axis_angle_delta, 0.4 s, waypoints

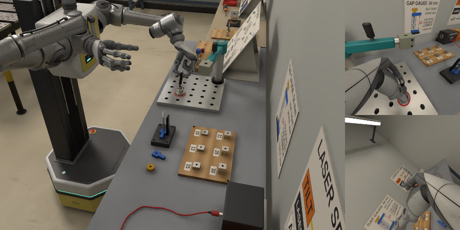R 493 -406 1188, 99 13 -3, 13 -99 8, 104, tips 9 -10 133, 25 112 135, 7 113 135, -11 113 131. L 604 -127 962, -16 -49 -86, -99 10 13, 0, tips 18 -39 122, 20 -61 123, 7 -49 68, -11 -46 61. Base. Camera 839 -1267 1621, -19 78 -60, 97 24 0

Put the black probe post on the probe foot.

right position: 0.0 0.0 0.0
left position: 0.0 0.0 -2.8; rotation: 0.37 0.93 0.02 1.2; gripper: 0.0; thumb: 0.2 -1.1 -0.5; index: 0.1 0.9 -0.4; middle: 0.0 0.0 0.0; ring: 0.0 0.0 0.0
base: 0.0 0.0 0.0
